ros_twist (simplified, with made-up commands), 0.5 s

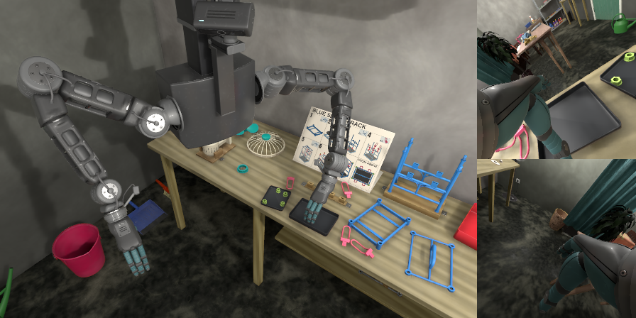R 288 -446 250, 0 0 -100, 100 0 0, 96, tips 15 -12 123, 21 106 124, 4 106 125, -13 107 122. L 349 273 61, 0 1 -100, -34 94 1, 96, tips 15 37 106, 21 -130 107, 4 -131 108, -13 -131 104. Base. Camera 945 -468 1078, -66 40 -63, 54 84 -3

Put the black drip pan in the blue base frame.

right_twist: {linear: {x: 0.000, y: 0.000, z: 0.000}, angular: {x: 0.00, y: 0.00, z: 0.00}}
right_gripper: {position: 0.096}
right_thumb: {thumb_x: 0.000, thumb_y: 0.000, thumb_z: 0.000}
right_index: {index_x: 0.000, index_y: 0.000, index_z: 0.000}
right_middle: {middle_x: 0.000, middle_y: 0.000, middle_z: 0.000}
right_ring: {ring_x: 0.000, ring_y: 0.000, ring_z: 0.000}
left_twist: {linear: {x: 0.000, y: -0.002, z: -0.024}, angular: {x: -0.01, y: 0.01, z: 0.00}}
left_gripper: {position: 0.096}
left_thumb: {thumb_x: 0.001, thumb_y: -0.008, thumb_z: 0.006}
left_index: {index_x: 0.000, index_y: 0.007, index_z: 0.005}
left_middle: {middle_x: 0.000, middle_y: 0.005, middle_z: 0.003}
left_ring: {ring_x: 0.000, ring_y: 0.006, ring_z: 0.004}
cmd_vel: {linear: {x: 0.000, y: 0.000}, angular: {z: 0.000}}
